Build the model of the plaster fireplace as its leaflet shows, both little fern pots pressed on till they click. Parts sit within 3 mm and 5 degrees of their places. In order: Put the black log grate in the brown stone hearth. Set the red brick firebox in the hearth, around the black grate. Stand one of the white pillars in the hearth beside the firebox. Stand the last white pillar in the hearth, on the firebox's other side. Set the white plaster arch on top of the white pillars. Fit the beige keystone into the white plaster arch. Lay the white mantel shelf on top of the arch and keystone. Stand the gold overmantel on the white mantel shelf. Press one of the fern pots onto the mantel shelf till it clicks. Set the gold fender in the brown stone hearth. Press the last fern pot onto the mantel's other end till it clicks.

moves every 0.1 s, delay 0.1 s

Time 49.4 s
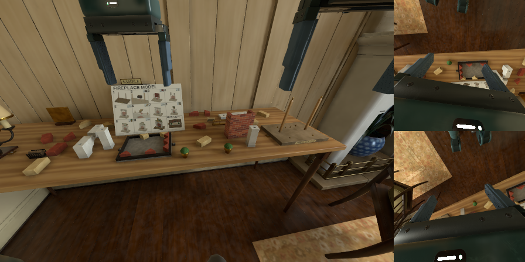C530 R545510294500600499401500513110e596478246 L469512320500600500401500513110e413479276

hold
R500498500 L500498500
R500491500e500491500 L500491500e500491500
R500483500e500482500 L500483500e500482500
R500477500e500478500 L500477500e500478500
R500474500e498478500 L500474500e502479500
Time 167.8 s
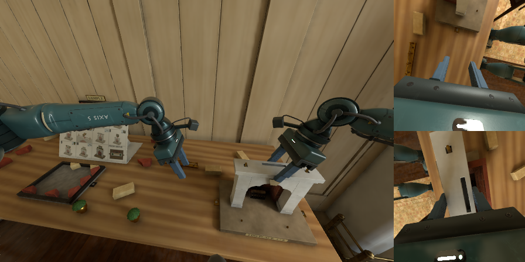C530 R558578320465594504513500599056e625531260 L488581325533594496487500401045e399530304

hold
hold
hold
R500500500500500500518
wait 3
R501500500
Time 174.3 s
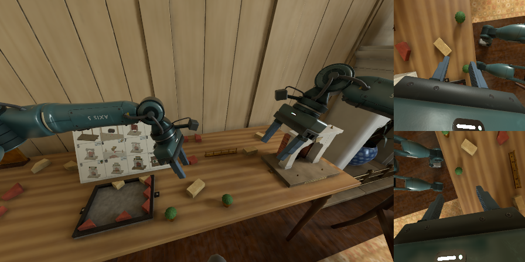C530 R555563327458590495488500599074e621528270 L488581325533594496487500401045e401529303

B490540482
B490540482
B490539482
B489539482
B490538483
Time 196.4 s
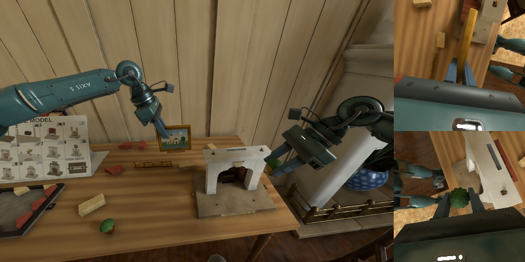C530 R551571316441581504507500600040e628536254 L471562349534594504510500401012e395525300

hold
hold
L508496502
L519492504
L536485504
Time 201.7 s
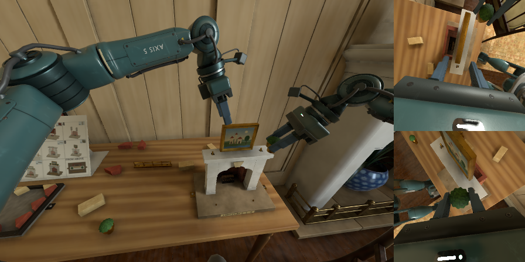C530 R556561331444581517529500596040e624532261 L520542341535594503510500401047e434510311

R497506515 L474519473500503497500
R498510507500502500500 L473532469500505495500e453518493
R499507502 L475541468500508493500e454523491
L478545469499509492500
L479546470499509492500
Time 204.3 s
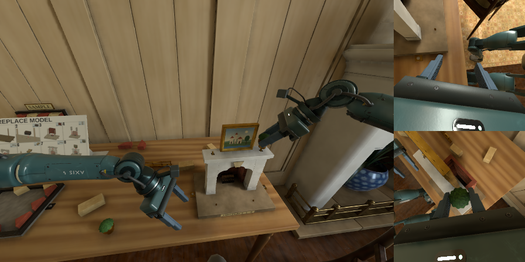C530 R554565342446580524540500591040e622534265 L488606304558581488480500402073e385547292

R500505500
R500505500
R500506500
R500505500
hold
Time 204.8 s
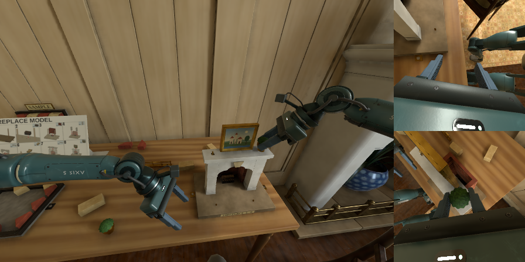C530 R554569342446580524541500591040e622534265 L488606304558581488480500402073e385547292

hold
R500502500
R500505500
R500507500
R500509500
R500512500
R500514500
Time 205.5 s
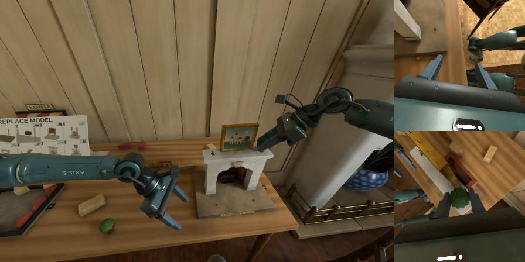C530 R554569342445580525541499591040e623534265 L488606305558581488480500402073e385547293

R500517500
R501519500
R501521500
R501523500
R501502501499500499500
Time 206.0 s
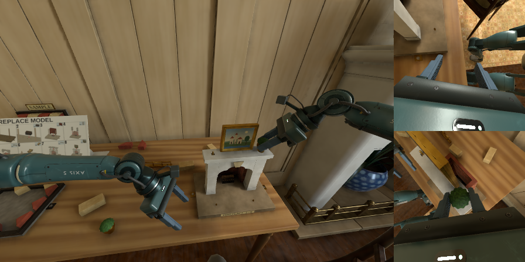C530 R554569342444579526541499591040e623535265 L488606305558581488480500402073e385548293

hold
hold
hold
R501501500499500499500
hold
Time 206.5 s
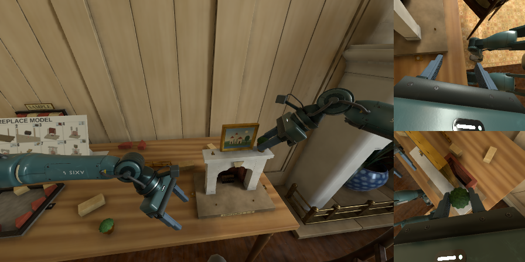C530 R554569342445579525541499591040e623535264 L488606304558581488480500402073e385547292

R501501500499500499500
R501499500
R501498500
hold
hold
hold
R500500500500500500500
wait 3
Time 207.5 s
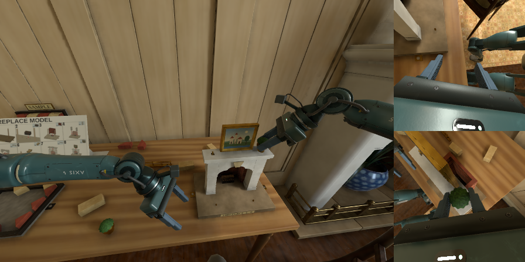C530 R554569342446580525541499591040e622535265 L488606304558581488480500402073e385547292

R500500500500500500519
hold
hold
hold
hold
hold
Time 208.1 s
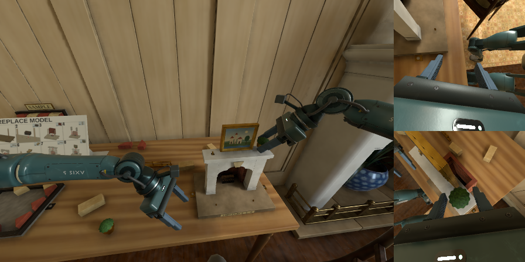C530 R554569342446580525541499591059e622535265 L488606304558581488480500402073e385547292

R501498499
R506491497499500500500
R511483495499500500514
R515477494
R516474491
R514472485
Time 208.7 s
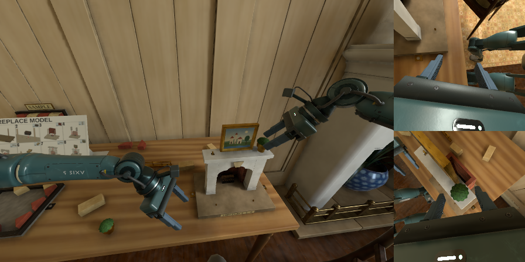C530 R557564340446580524540500591068e624533262 L488606304558581488480500402073e385547292

R505473478
R491480471
R475490468
R460502470
R451511475e496493506
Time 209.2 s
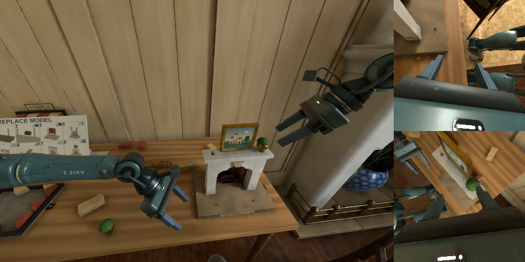C530 R556551327446580524541500591073e627530255 L488606304558581488480500402073e385547292

R450518485
R456521494
R470519500
R484513503
R494506502
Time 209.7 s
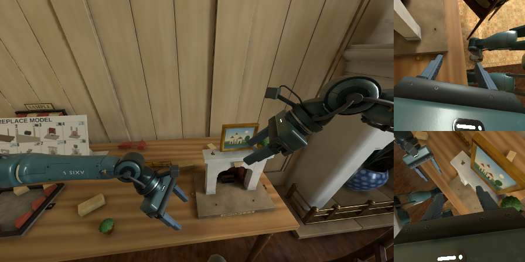C530 R533560320446581524541500591073e623528263 L488606304558581488480499402073e385547292

hold
hold
hold
B499503500
B498509500
B496516501
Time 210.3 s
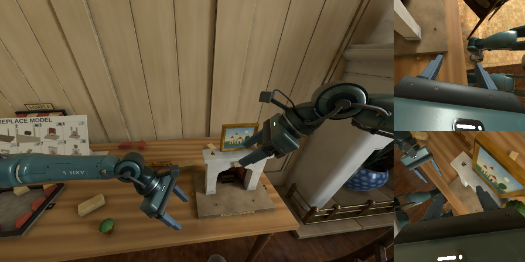C530 R532561320446580524541500591073e621529264 L487606304557581488480500402073e385547292

B494522502
B492528502
B491531501
B491532501
B492531502
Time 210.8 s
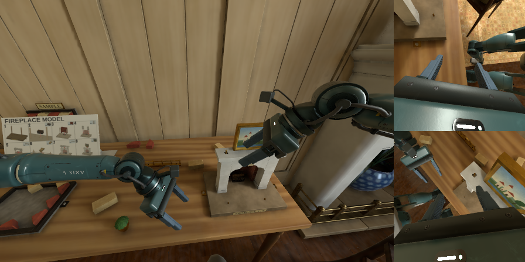C530 R532561320446580524541500591073e622529264 L488606304558581488480500402073e385547292

B493527502
B494522501
B496516501
B498509501
hold
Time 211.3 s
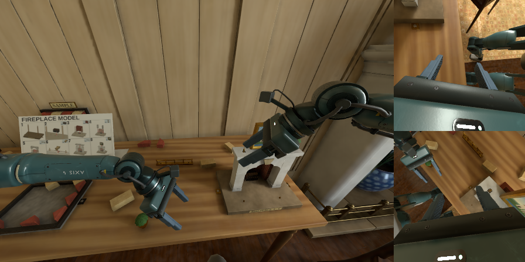C530 R532561320446580524541500591073e622529264 L488606305558581488480500402073e385547292

hold
hold
hold
hold
R494502498 L498501507501500501465
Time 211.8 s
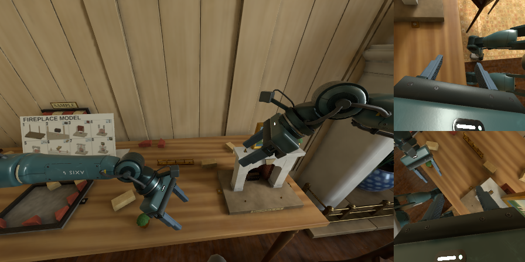C530 R532561320446580524541500591073e622529264 L488606304558581488480500402073e385547292

R487506496 L495502516502499502500
R477516493 L491502530504497504500
R469525490 L487503543507495507500
R461531487500498500500 L484503551509494509500
R455532484500496500500 L482502555510492512500
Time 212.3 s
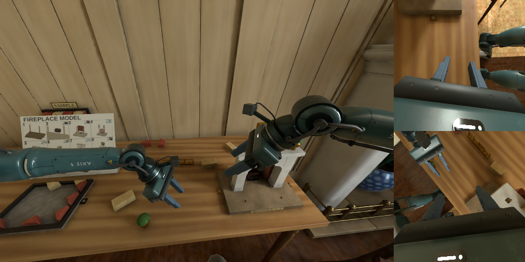C530 R521569317446581524540500592073e618529270 L483607320551586498485506401038e386547294

R452531482500495500500e470502533 L481501556511491514500e512488515
R451528481500494500500 L482500554511491514500
R449525482500494500500 L482500554511491515500
R448524483500494500500 L481501555511491515500
R449526487500493500500 L481503555510492515500
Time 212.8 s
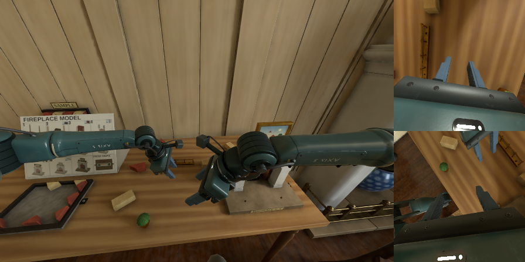C530 R496584308444581518532500595073e601532288 L474607347529594520497521402038e393542301

R449529490500493500500e450515525 L482507553509492515500e525495519
R453534495501494500500 L485515547507493513500
R456537498501495500500 L488522540506495510500
R462539501 L493523525504497506500
R468537504500499500500 L497517513502498503500
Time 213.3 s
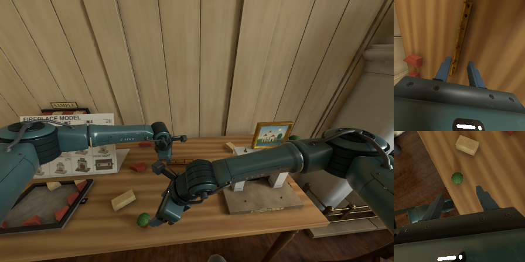C530 R468603303443581511520500598073e575542301 L465614375501593536503536407038e407542309

R477529504 L500509504
R487519504 L501503501
R495508502
R499502501
R501500501
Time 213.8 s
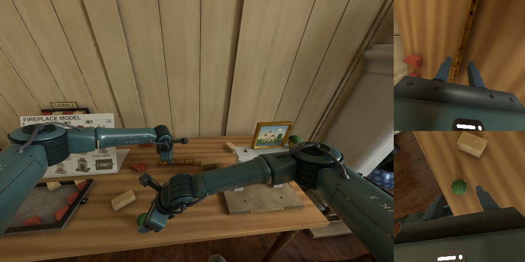C530 R459614305442581511519500598073e563551302 L465617377499593537503537407038e410544311

hold
hold
hold
R496505500e495501500 L499503503
R492512501e490504500 L497507506
R487519502 L497512509501500501500
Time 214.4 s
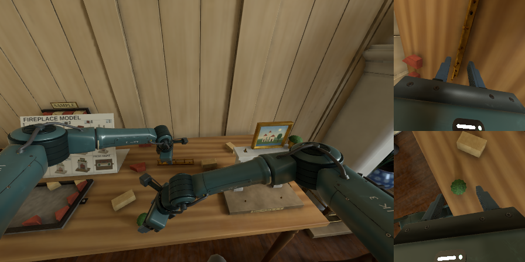C530 R459614305442581511519500598073e562552302 L464618377499593537503537407038e410544311

R484522502 L497515510
R487519502 L499514508
R491514501 L500511505
R495507501 L500505502
hold
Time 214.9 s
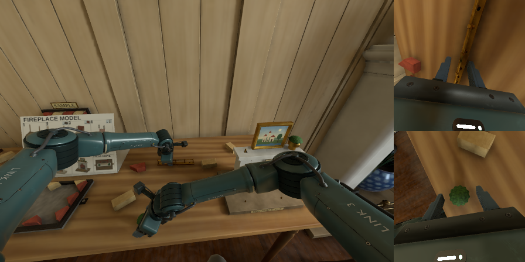C530 R452624306443581511519500598073e555558301 L463624381498593538503538407038e414549312

R500500500
hold
R500500500501500500460 L500500500500500500462
R500500500501500500460
R500500500500500500460
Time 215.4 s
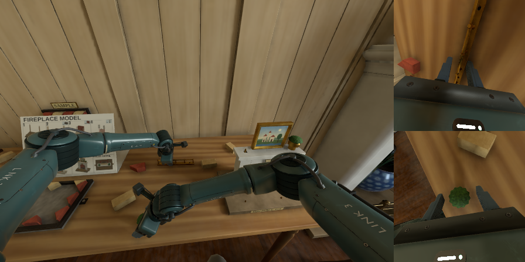C530 R451625306442581512519499598069e554559301 L463625382498592538503538408028e414549312

R500500500499500500460
R500500500500500500460
R500500500500500500460
R500500500500500500490
R500500500500500500490
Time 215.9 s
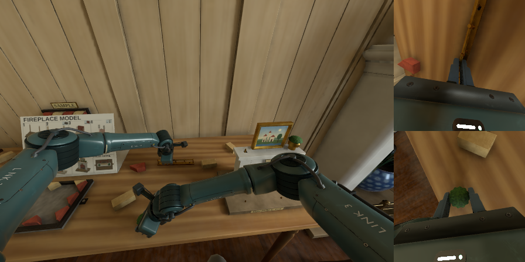C530 R451625306442581511519500598040e554559301 L463625382498592538503538408005e414549312

R500498500500500500490 L500498500
R500492500500500500490 L500491500
R501482500 L500480501
R504470500500503500500 L500465501500499500500
R509462502500507500500e511476504 L499457500500497500500
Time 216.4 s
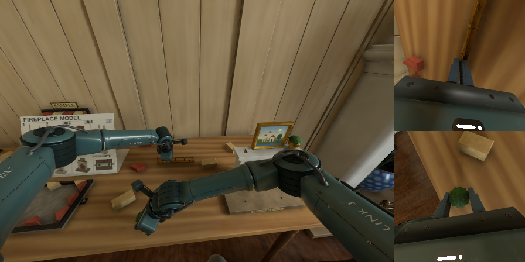C530 R451621306442581512519500598040e555557301 L463621382498593538503538407005e413547312

R522460505500512500500 L499465500499497499500
R536463507500516500500 L500480500499498500500
R546469509500519501500 L501491501500499500500
R550477510500521501500 L501498500
R552481511500523500500e539488492
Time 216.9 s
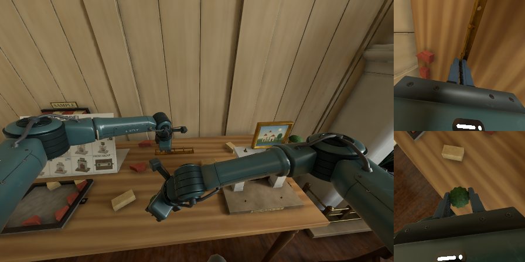C530 R466601309446581525542500591040e569545302 L463606382497593537506537407005e411540311

R552484511499524500500e536489490 Le500497500
R552485511499525500500e535492488
R553487511500524500500e532491486
R554487512500524499500
R554486512500524499500
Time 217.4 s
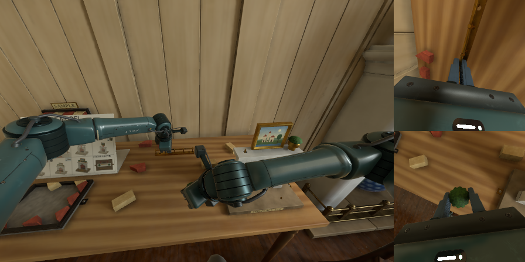C530 R494593314462580546577501564040e589541295 L463607382497593537506537407005e411540312

R555485512500523500500
R556484512500521500500
R555482512500519500500e532489473
R549483510500515500500e530488472
R536487508499509500500
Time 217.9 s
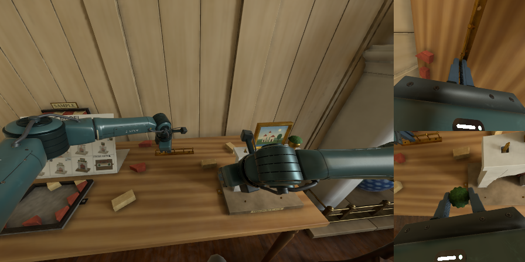C530 R526583321485580558597501525040e607536283 L463607382497593537506537407005e411539311

R522491506500504500500
R511496503500502499500
hold
hold
hold
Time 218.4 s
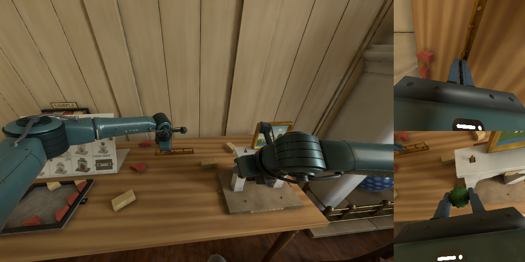C530 R535580323489581558598500519040e614534276 L463607382497593537507537407005e411540311

hold
B499496500
B497490500
B495483500
B493477500
B492472500
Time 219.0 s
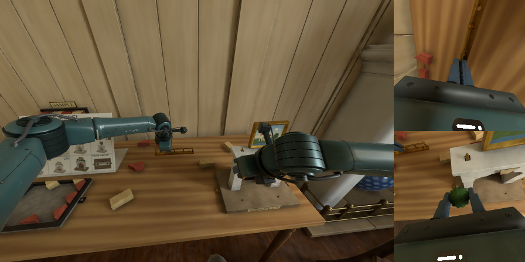C530 R535580323489581558598500519040e614534276 L463607382497593537506537407005e411540311

B491468500
B490466500
B490467500
B491469500
B492472500
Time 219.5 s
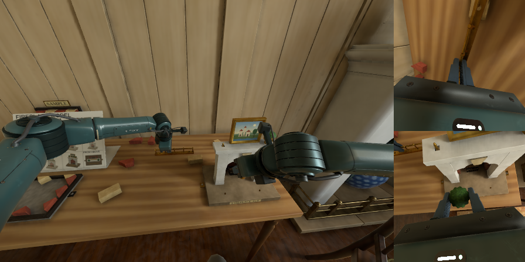C530 R535580323489581558598500519040e614534276 L463607382497593537506537407005e411540312

B493476500
B495481500
B497488500
hold
hold
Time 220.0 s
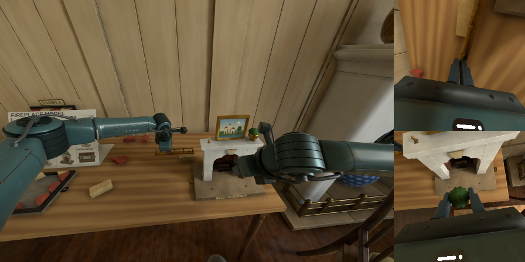C530 R535580323489581558598500519040e614534276 L463607382497593537506537407005e411540312

hold
hold
hold
hold
R494494499500501500500
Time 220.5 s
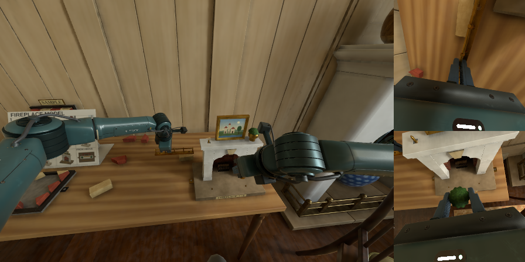C530 R535580323489581558598500519040e614534276 L463607382497593537506537407005e411540311

R486488498500503500500
R472482500500509500500
R461477506500514500500
R460474517500519500500
R464473528500522500500e441477528
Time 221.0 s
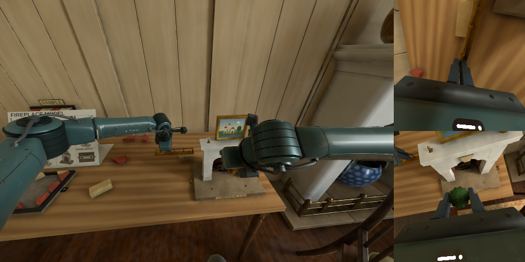C530 R524572324496581559600500507040e601528287 L463607382497593537506537407005e411540311

R473474538500523501500e446479519
R482477545500522501500
R492484547501518500500
R498492545501514500500
R501502532501509500500
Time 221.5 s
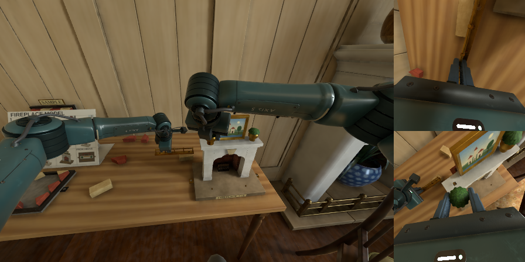C530 R511561342517582555595500470040e573519298 L463607382497593537506537407005e411540311

R502509519501504500500
R502508508
hold
hold
hold
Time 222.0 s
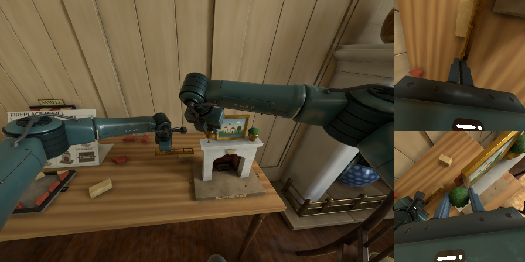C530 R511562354524581554591500459040e568521299 L463607382497593537506537407005e411540311

R501501500
R501503501
R501505502
R500506502
R500506501
R500505500
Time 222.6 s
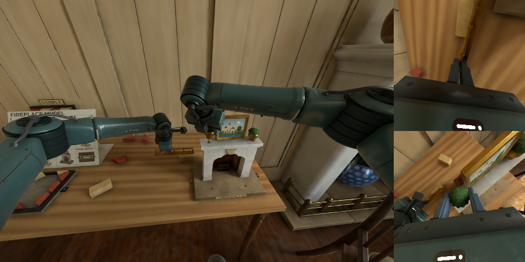C530 R512564355524581554591500459040e569522299 L463607382497593537506537407005e411540311

R501505500
R501506500
R500506500
R500505500
R500506500
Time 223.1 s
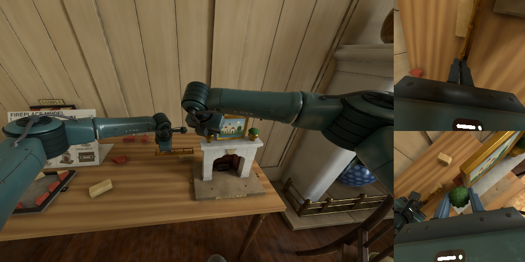C530 R512567355524581554591501459040e569524300 L463607382497593537506537407005e411540311

R501506500
R501504500
R501502500
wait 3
R501504500
R501507500
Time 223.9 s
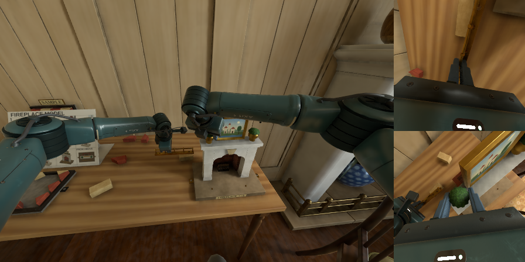C530 R512569355524581554591501459040e569525300 L463607382497593537506537407005e411540312

R501509500
R501512500
R501514500
R501517500
R501519500
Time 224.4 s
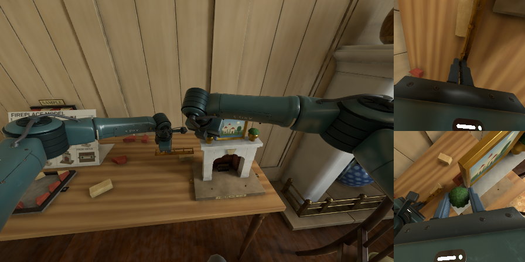C530 R512569356524580556591502459040e569525301 L463607382497593537506538408005e411540312

R501521500
R500501502500500500500
hold
hold
hold
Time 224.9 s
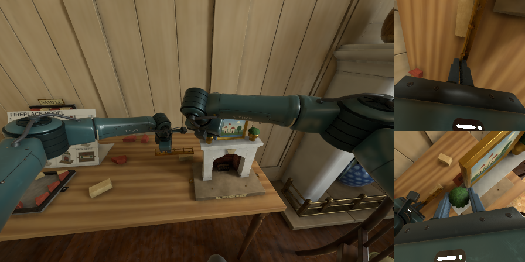C530 R512569355524579556591501459040e569525300 L463607382497593537506537407005e411540311

hold
hold
R501499501
R501497501
hold
hold
hold
R500500500500500500500
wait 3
R500500500500500500520
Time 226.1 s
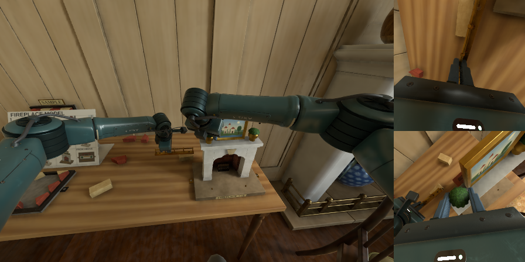C530 R512569355524580555591501459040e569525300 L463607382497593537507537407005e411539311

hold
hold
hold
hold
hold
R500497498 L500498497
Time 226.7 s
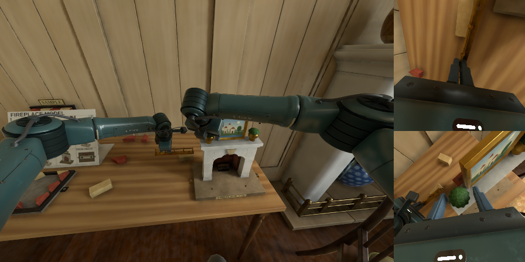C530 R512569355524580555591501459060e569525300 L463607382497593537506537407005e411540311

R498489494501500501500 L500494491
R495480488 L500490480
R493474483 L500491464
R495470480 L501495449
R502468479e504475491 L503498441
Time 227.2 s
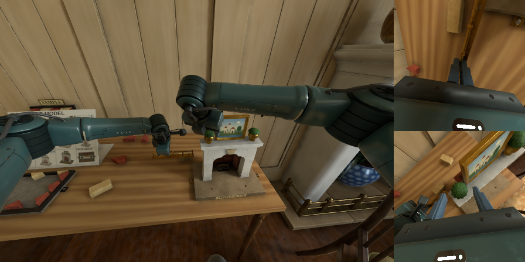C530 R510560350523579556591502459060e569521299 L463604370497593538506538408005e406537309

R516470482e515472487 L506500437
R535476490e532482485 L510501436
R550483496e544493483 L514502437499499500500
R557487499499500500500 L520503438498499500500
R553489500 L527503441e522500514
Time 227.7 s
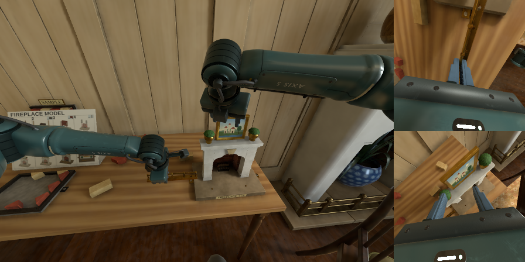C530 R523547343524579556591502459060e581511292 L467604340497593538507538408005e398536304

R538492499 L536502449e538501522
R522496499 L544501461499499500500e552502526
R509499500 L553500477e561502525
R502500500 L559500495
L559500513499500500500
